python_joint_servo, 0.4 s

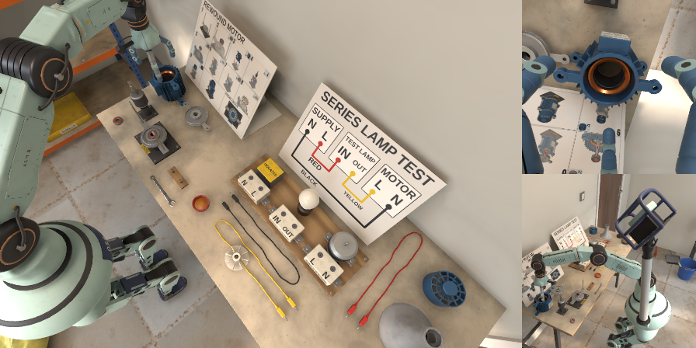R joints -33 48 47 -6 78 -34, 543 349 156, -1 -1 -100, 39 92 -2, 121, tips 0 -69 147, 59 34 146, -60 34 147. Torso joints 244. Base. Camera 328 -475 865, 28 33 -90, 76 -65 0
arm.servo_j([-0.572, 0.835, 0.820, -0.097, 1.365, -0.588])
arm.gripper.move(0.121)
arm.move_thumb(0.000, -0.069, 0.147)
arm.move_index(0.059, 0.034, 0.146)
arm.move_middle(-0.060, 0.034, 0.147)
torso.move(0.244)
base.move(0.000, 0.000, 0.000)

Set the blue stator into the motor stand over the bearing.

arm.servo_j([-0.560, 0.881, 0.791, -0.097, 1.340, -0.590])
arm.move_thumb(0.000, -0.069, 0.146)
arm.move_middle(-0.060, 0.034, 0.146)
